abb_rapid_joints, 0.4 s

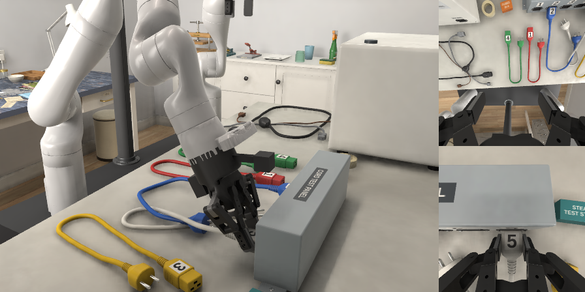R joints 23 35 53 111 -74 39 -101, 610 -413 56, 50 3 -87, 6 -100 0, 33. L joints 49 28 2 37 -1 116 132, 375 -29 376, 0 0 -100, 0 -100 0, 85. Camera 867 -934 414, -48 80 -34, 86 52 1
T_ROB_R: MoveAbsJ [23.1,34.7,53.4,110.9,-73.6,39.2,-101.0], vmax, fine, tool0;
T_ROB_R: g_MoveTo 32.8;
T_ROB_L: MoveAbsJ [49.3,27.5,1.9,36.7,-1.0,115.8,131.9], vmax, fine, tool0;
T_ROB_L: g_MoveTo 85.4;

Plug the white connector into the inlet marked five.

T_ROB_R: MoveAbsJ [23.0,34.7,53.2,111.0,-73.8,39.1,-100.7], vmax, fine, tool0;
T_ROB_R: g_MoveTo 49.9;
